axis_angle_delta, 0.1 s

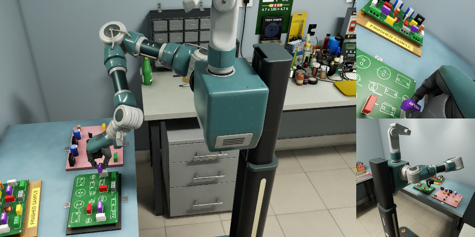R 429 -75 75, 3 -1 -100, 99 -16 3, 1, tips 15 36 124, 16 59 125, 7 45 63, -10 42 56, -22 41 51. Base. Camera 295 856 885, -12 -82 -56, -99 14 0

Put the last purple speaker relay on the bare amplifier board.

position: 0.1 1.9 -1.8; rotation: 0.06 -0.08 0.99 6.1; gripper: 0.0; thumb: 0.2 1.6 -0.5; index: 0.3 -1.6 -0.6; middle: 0.0 -0.1 0.0; ring: 0.0 0.0 0.0; little: 0.0 0.0 0.0
base: 0.0 0.0 0.0
